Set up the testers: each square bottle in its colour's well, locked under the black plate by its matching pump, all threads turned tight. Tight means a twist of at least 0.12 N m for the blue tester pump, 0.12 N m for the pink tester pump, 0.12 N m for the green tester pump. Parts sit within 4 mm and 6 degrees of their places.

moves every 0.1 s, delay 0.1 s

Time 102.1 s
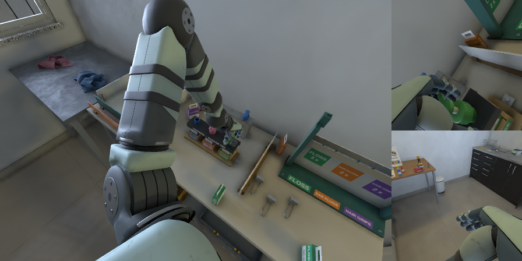C550 R638546209568572513495522403080t513490603i518589604m503590605r489590602e556503194 L537641359500600498429499429055t512495604i518427605m503427606r490427602e489528336 E558550

L499499500501459501500
L499499500501456501500t500496500i500503500m500503500r500503500e548506477
L499499499501450501500t500494500i500501500m500505500r500505500
L498499498501452501500m500505500r500505500
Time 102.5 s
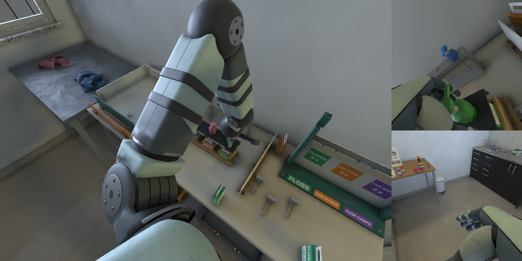C550 R638546209568572513495522403080t513490603i518589604m503590605r489590602e556503194 L536641359500600499492499400053t512493604i518428605m503428606r490428602e514529324 E558550

L498499499501471500500t500495500m500505500r500505500
Lt500496500m500505500r500505500
L498499500500499500500t500496500m500506500r500505500
Lt500496500m500506500r500505500
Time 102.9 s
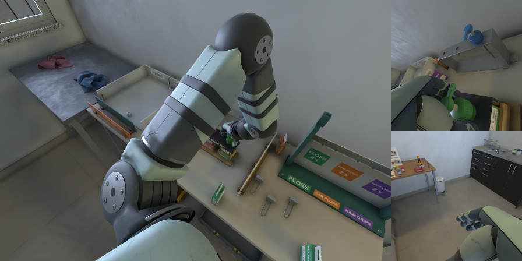C550 R638546209568572513495522403080t513490603i518589604m503590605r489590602e555503194 L536640359500600499527499404045t513488604i518428605m503434606r490434602e518531322 E558550

Lt500496500m500506500r500505500
Lt500496500m500506500r500505500
Lt500496500m500506500r500504500
Lt500496500m500501499r500504500
